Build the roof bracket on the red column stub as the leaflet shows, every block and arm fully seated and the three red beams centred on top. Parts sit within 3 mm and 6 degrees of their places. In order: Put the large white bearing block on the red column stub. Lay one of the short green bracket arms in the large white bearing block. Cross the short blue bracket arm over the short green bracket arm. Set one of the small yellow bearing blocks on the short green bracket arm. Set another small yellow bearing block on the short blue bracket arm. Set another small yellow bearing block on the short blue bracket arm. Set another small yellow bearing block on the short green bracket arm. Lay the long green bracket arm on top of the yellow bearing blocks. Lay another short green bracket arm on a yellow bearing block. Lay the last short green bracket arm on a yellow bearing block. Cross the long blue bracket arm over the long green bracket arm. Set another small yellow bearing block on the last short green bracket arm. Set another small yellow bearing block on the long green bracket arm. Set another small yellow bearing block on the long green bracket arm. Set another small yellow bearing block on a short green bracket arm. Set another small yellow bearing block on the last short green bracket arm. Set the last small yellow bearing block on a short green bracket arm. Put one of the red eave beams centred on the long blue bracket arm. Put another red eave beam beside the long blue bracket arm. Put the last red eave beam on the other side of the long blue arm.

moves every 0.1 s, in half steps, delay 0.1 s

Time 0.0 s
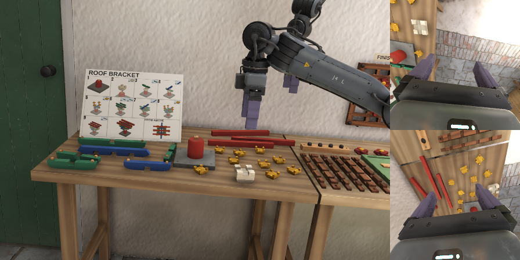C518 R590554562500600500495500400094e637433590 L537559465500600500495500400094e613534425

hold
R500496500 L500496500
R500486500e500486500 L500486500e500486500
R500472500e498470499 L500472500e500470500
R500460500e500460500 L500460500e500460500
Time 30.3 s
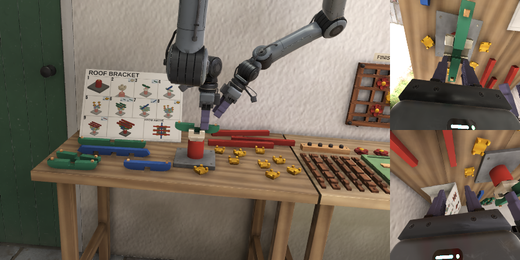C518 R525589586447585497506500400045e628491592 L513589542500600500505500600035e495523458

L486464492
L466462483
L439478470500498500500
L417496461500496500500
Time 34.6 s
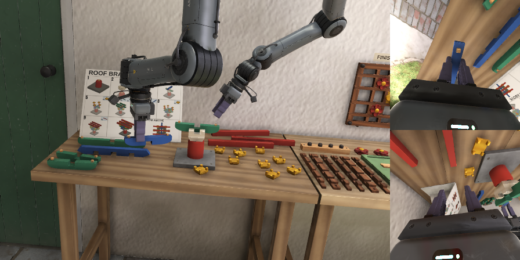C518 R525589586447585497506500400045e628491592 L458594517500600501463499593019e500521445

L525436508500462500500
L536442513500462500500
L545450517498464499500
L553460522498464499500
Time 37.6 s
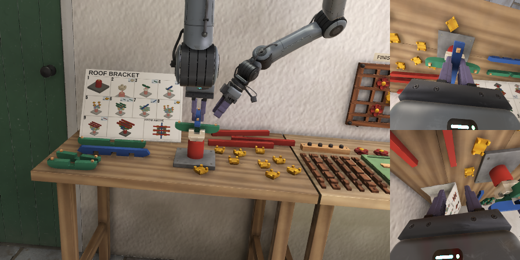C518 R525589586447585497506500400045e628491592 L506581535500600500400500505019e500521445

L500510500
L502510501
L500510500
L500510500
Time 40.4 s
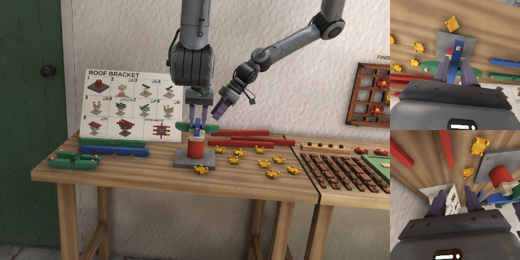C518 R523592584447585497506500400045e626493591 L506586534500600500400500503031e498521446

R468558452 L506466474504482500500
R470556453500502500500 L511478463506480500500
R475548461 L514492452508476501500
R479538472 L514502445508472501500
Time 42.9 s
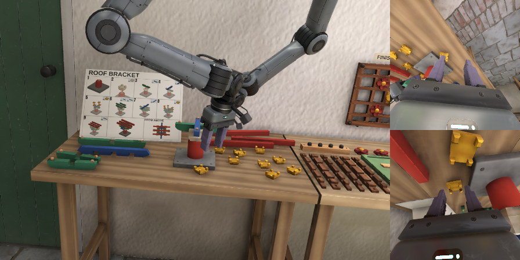C518 R511614571447585497505500400045e608507580 L516590495487598516422500437046e448506455

R483528499500500500460
R487520499500500500460
R492512499500500500460
hold
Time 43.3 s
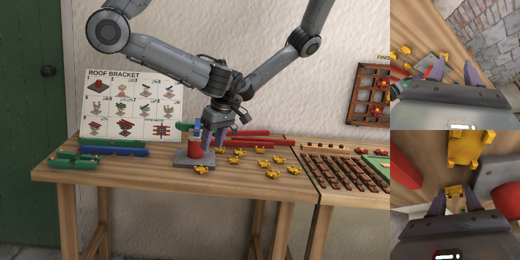C518 R507620570447585497505500400043e601510576 L516590495487598516422500437046e448506455

R500502500500500500464
hold
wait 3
R506492500
R515478500e523488518
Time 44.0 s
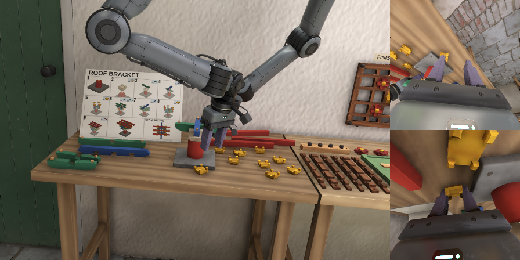C518 R507620570447585497505500400035e601510576 L516590495487598516422500437046e448506455

R527458503e544480529 L502500501
R537440505500502500500e562474533
R543426501500504500500e573468533
R542418498e572462530
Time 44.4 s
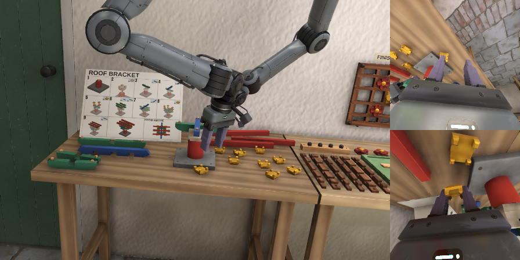C518 R514609571447585498504500400035e610506581 L516590495487598516422500437046e448506455

R533416494500502500500e561462526
R519418491500504500500e546468519
R501426481e527478513
R487434473499502502500e509488510
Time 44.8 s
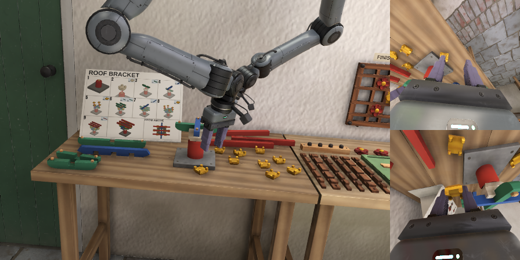C518 R520591569447585499502500400035e624498587 L516590495487598516422500437046e448506455

R466440466499504502500
R448444459500504500500
R434454451
R430466445500502500500
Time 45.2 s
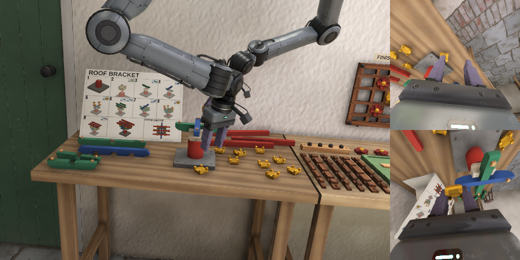C518 R512577561447585500499500400035e622498588 L516590495487598516422500437046e448506456

R427480441500504500500
R427494441500504500500e422530474
R435504449500504500500e428522474
R445512460
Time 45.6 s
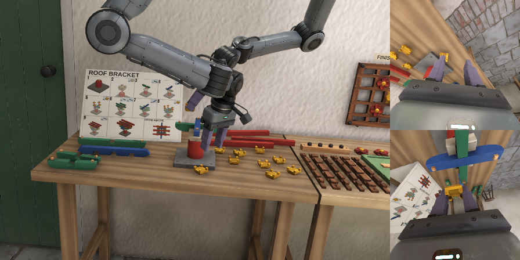C518 R495574548447585502497500400035e606505583 L516590495487598516422500437046e448507456

R464524472
R480528485500502500500
R493524495
R499516497
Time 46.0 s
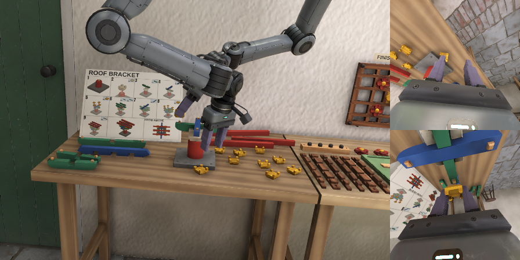C518 R488579543447585503495500400035e596508578 L516590495487598516422500437046e448506455

R502508501
hold
hold
R500500500
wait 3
R500502500
R500504500
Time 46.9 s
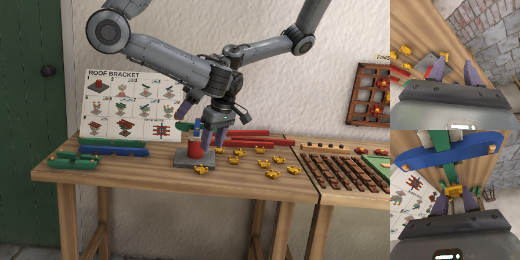C518 R488581543447585503495500400035e596509578 L516590495487598516422500437046e448506455

R500506500
R500508500
R500510500
R500508500
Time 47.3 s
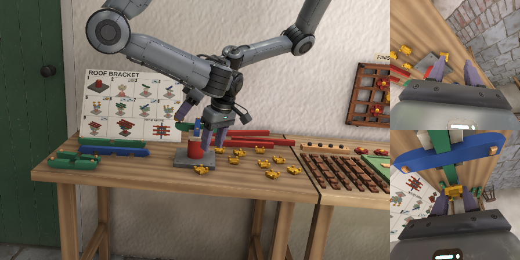C518 R488582543447585503495500400035e596509577 L516590495487598516422500437046e448506455

R500508500
R500508500
R500506500
hold
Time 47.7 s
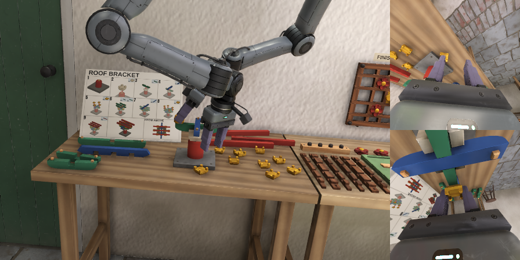C518 R488584543447585503495500400035e595509577 L516590495487598516422500437046e448506455

hold
R500500500500498500517
hold
hold
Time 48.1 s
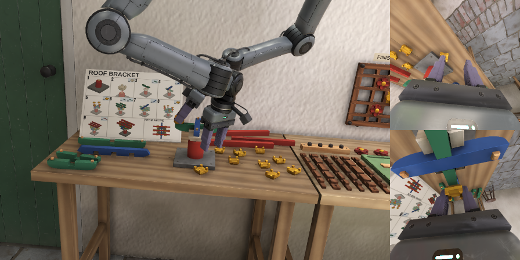C518 R488584543447585502496500400035e595509577 L516590495487598516422500437046e448506455

hold
hold
hold
hold
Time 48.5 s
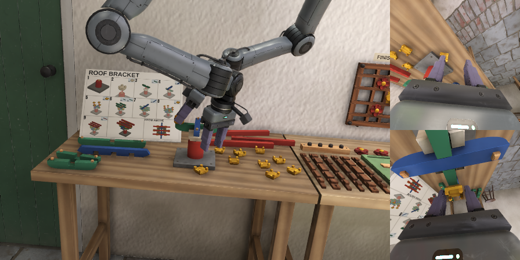C518 R488584543447585502496500400051e595509577 L516590495487598516422500437046e448506455

hold
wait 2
R500488500 L499508508500500500497
R502476501 L498520521
R510472508500488496500 L495536537
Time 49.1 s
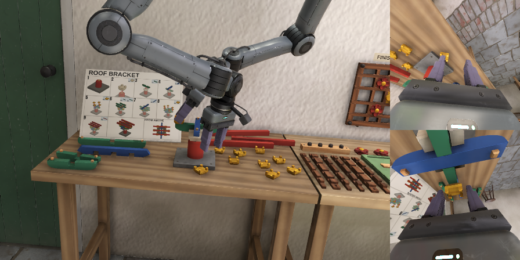C518 R488582543447585502496500400052e596509577 L516591496487598516422500437046e449507454

R520476515500476489500e501484524 L493550553
R527486524501470487500e497478529 L490556559
R530496528502468486500 L489556556
R533504529502466486500 L492548544
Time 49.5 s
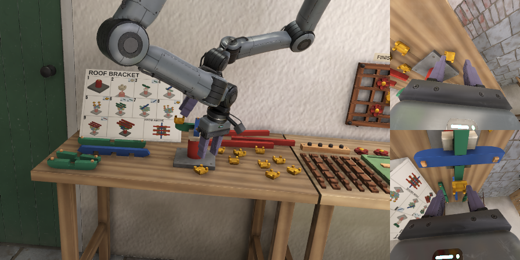C518 R493578547454588494514500401052e596506582 L514602508487598516422499437043e458511446

R533508529502466486500 L494536534
R533510529504468484500 L497524523
R531510530506468485500 L498516510
R531514528505466487500
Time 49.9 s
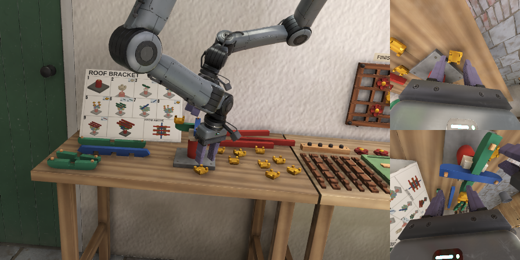C518 R501580553467593486539500408052e595501587 L514610514487598516422500437043e465514447

R533514529507466488500 L500502500
R533514531509466489500
R532514533509468489500
R533514531509468489500
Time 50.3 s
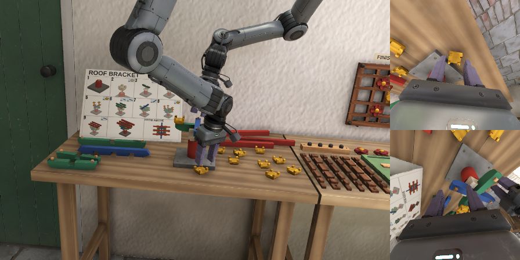C518 R508583560479597484562500421052e592496591 L513611514487598516422500437043e466515448

R530514532509466489500
R530512532511466489500
R532512533512468492500
R534514534512468492500
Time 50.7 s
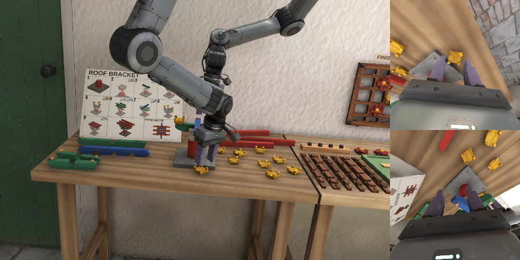C518 R515586567491599488580500440052e589493594 L513611514487598516422500437043e466515448

R531514535512468492500e490482513
R527512533511468494500
R528512531513470495500
R522510525510476496500
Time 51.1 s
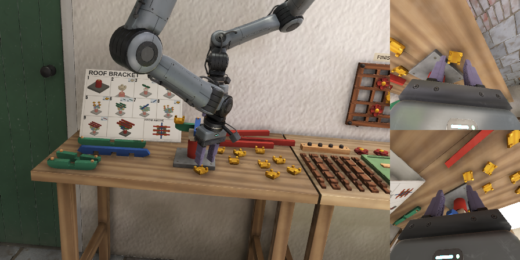C518 R522589575498600496592500461052e588489597 L513611514487598516422500437043e465515448

R513506514505484498500
R506502507503494499500
hold
hold
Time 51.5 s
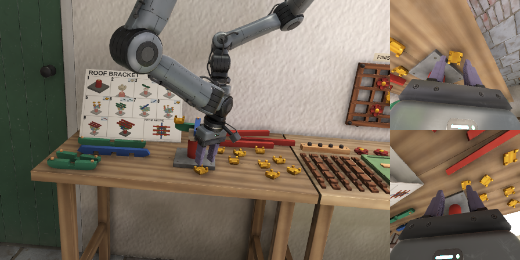C518 R525590578500600500596500471052e588488598 L513611514487598516422500437043e465515448

hold
L497512503
L495526507
L495536507
L495540507500500500460e511508515
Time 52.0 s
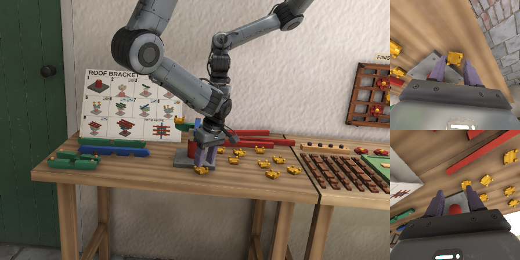C518 R525590578500600500596500471052e588488598 L513613515487598516422500437043e467515448

L495532507500500500460
L496520505500500500460
hold
L498504504500500500460
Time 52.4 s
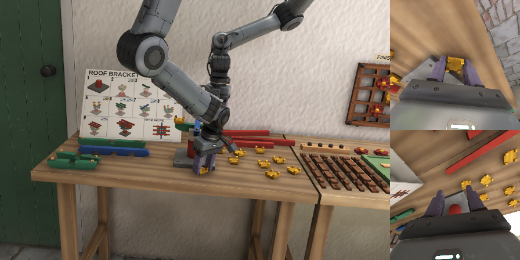C518 R525590577500600500596500471052e588488598 L512620516487598516422500437041e469517450

hold
L500502500
hold
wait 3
L501490498
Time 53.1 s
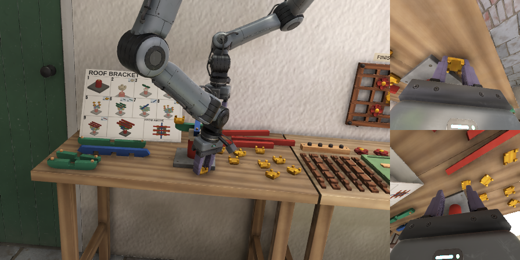C518 R525590577500600500596500471052e588488598 L512621516487598516422500437036e469517451

L504474495500502500500
L508452490500512500500
L509432489500524500500
L509418489500532500500
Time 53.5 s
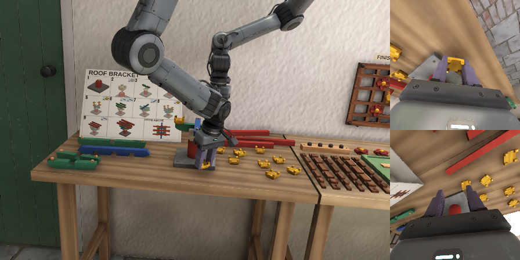C518 R525590578500600500596500471052e588488598 L513613515488598517418500443036e466515449

L510412491500534500500
L506412496499534502500
L502416501499534502500
L495424511500532500500e481482477
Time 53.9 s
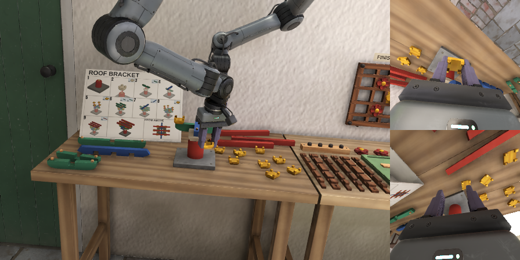C518 R525590578500600500596500471052e588488598 L515593513492598520406500466036e456510446

L490432520500530500500e508492460
L481442531500528500500e540506447
L475454535500526500500e570518447
L468468539500524500500e589526459
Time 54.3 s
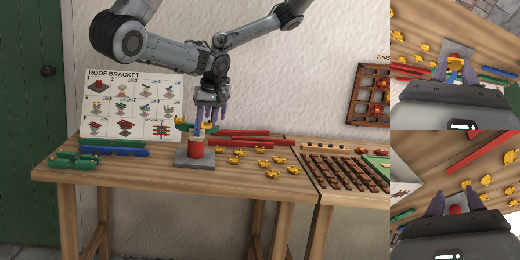C518 R525590577500600500596500471052e588488598 L511579519497598521401500488036e458508438

L469482537500520500500e592528478
L473504528499516502500e548518499
L484526513499512502500e494504515
L491528507e470498515
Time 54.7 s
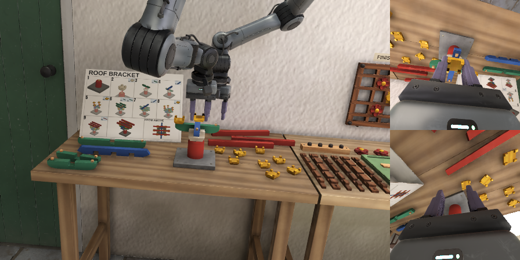C518 R525590578500600500596500471052e588488598 L506577525500598520400500503036e475513432

L497520503500502500500
L504512502
hold
L498500499
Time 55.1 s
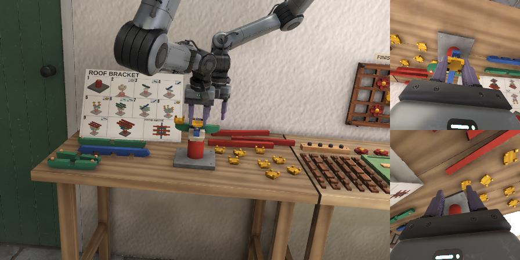C518 R525590577500600500596500471052e588488598 L506581526501598520400500505036e470513435

hold
hold
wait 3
L500504496
L500508496500502500500
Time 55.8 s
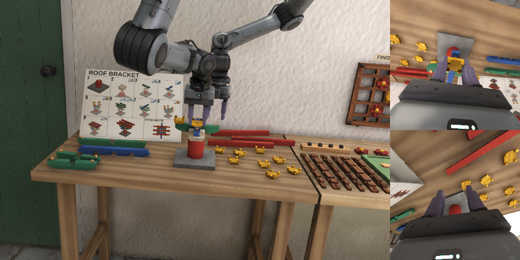C518 R525590578500600500596500471052e588488598 L506581525501598520400500505036e470513435

L499508497
L500508500
L500508500
L500508500
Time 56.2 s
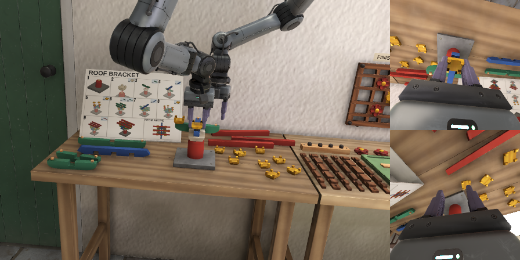C518 R525590578500600500596500471052e588488598 L505583525501598520400500505036e468512435

L500508500
L500508500
hold
hold
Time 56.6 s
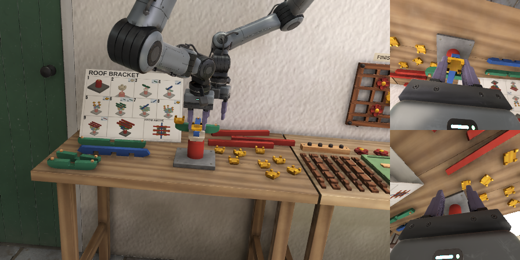C518 R525590578500600500596500471052e588488598 L505585525501598520400500505036e467512436

hold
L500500500500500500513
hold
hold
hold
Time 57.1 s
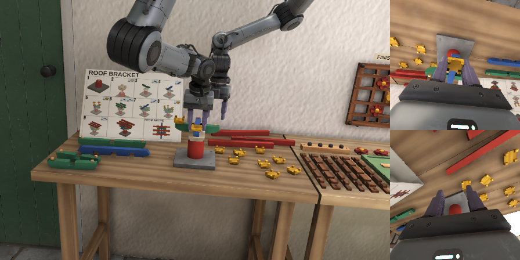C518 R525590578500600500596500471052e588488598 L505585525501598520400500505039e467512436

hold
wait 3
R502508494 L502488501
R507520488 L499474502
R514536478 L493462506497510501500
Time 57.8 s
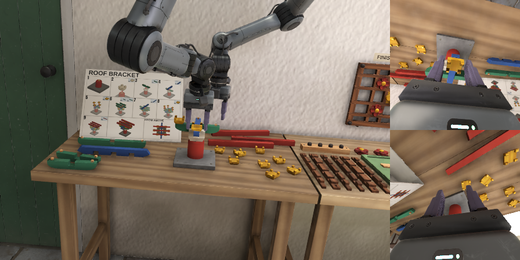C518 R525591577500600500596500471052e588488598 L505584525501598521400500505049e468512435

R515548469 L485456509496520500486
R518550468 L471466512493524501500
R518548468 L454482516490526502500
R515544474 L445496518490528504500e664514580
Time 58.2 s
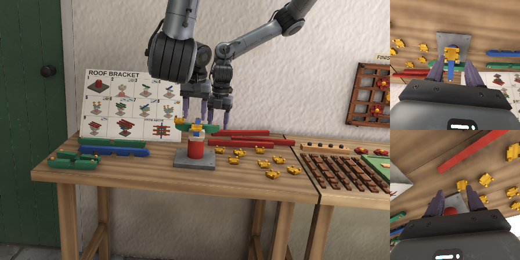C518 R528600571500600499596500471052e589493594 L502575527503598518402500518049e492518435

R513540475 L443508517490530504500e599504579
R509534478500498500500 L437512521489532506500e543506574
R504522491 L435516527489534506500e502510568
R503514499 L435520527489536506500e472512557
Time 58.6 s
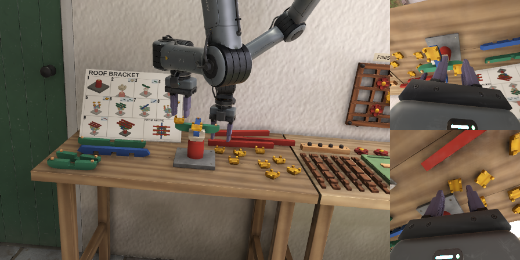C518 R531609565500600500596500471052e589498590 L489577531504600509408500540035e518520452

L435520527491534507500e449512544
L433522526492534508500e437510536
L435522527492534508500e428508533
R499500502 L436522527492534508500
